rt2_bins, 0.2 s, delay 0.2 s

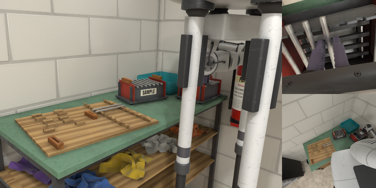R 575 -358 108, 0 0 -100, -35 94 0, 16. Base. Camera -523 687 413, 85 -46 -26, -47 -88 2

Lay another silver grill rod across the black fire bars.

0 128 152 146 129 128 143 195 128 128 128
